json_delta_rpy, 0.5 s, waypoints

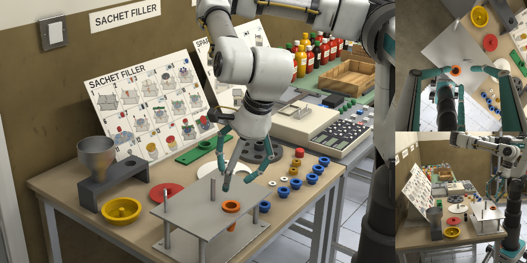R 373 21 186, 22 -23 -95, -37 -92 14, 56, tips 0 -34 199, 30 17 199, -30 17 199. Base. Camera 404 991 776, 4 -90 -44, -100 -4 -1

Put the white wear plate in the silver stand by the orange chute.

{"arm": {"position": {"x": -0.7, "y": 1.8, "z": 0.1}, "rotation": {"roll": -0.1, "pitch": 0.0, "yaw": 0.0}, "thumb": {"thumb_x": 0.0, "thumb_y": 0.6, "thumb_z": 0.1}, "index": {"index_x": 0.0, "index_y": 0.0, "index_z": 0.1}, "middle": {"middle_x": 0.3, "middle_y": 0.0, "middle_z": 0.3}}, "base": {"forward": -18.7, "left": 81.4, "turn_left": -1.9}}
